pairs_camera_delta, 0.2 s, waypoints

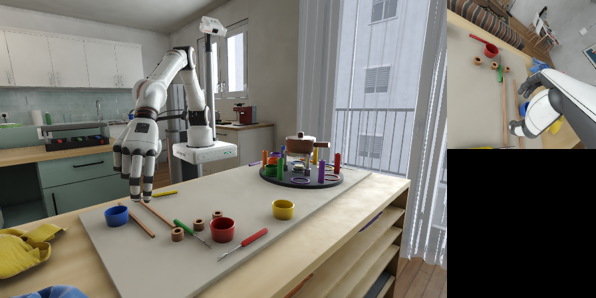R -217 108 630, -11 98 19, 15 21 -97, 78, tips 21 17 176, 34 116 178, 9 116 178, -14 57 94, -30 55 84. Base. Camera 315, -3 -98 -20

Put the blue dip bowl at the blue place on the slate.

position x=-39 y=+13 z=-29 rotation rx=-1.0 ry=-2.9 rz=+1.0 grip=-1 thumb thumb_x=+0 thumb_y=+0 thumb_z=+0 index index_x=+0 index_y=+0 index_z=+0 middle middle_x=+0 middle_y=+0 middle_z=+0 ring ring_x=+0 ring_y=+0 ring_z=+0 little little_x=+0 little_y=+1 little_z=-1 | base forward=+0 left=+0 turn_left=+0.0
